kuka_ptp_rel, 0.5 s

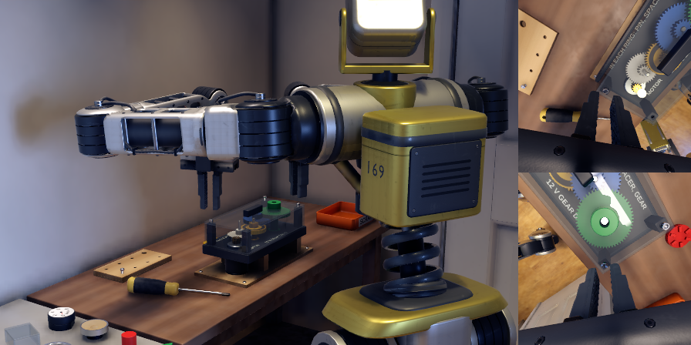R joints 83 25 -84 97 -96 93 154, 439 -66 146, 0 0 -100, 99 12 0, 16. L joints 84 43 -84 110 -94 93 -154, 413 157 153, 1 0 -100, -65 -76 -1, 16. Torso joints 377. Base. Camera -1038 776 600, 87 -44 -24, -45 -89 0

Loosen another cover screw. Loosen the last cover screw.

R: PTP_REL {A1 -0.29, A2 0.01, A3 -0.18, A4 -0.03, A5 -0.29, A6 -0.28, A7 -0.04}
L: PTP_REL {A1 -0.85, A2 -0.18, A3 -0.56, A4 -0.13, A5 -0.98, A6 -0.84, A7 0.05}
